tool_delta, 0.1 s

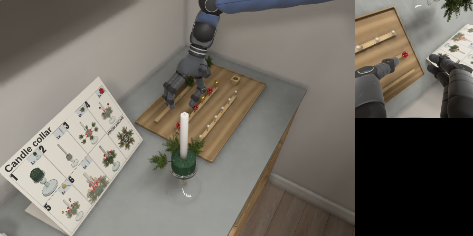R 14 733 766, -27 90 -33, -82 -40 -41, 72, tips 0 -48 177, 15 47 178, -15 46 178. Base. Camera 898, 0 73 68, 100 0 0

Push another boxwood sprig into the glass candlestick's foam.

R472482496522477515501t500500500i500500500m500501500 B500500500
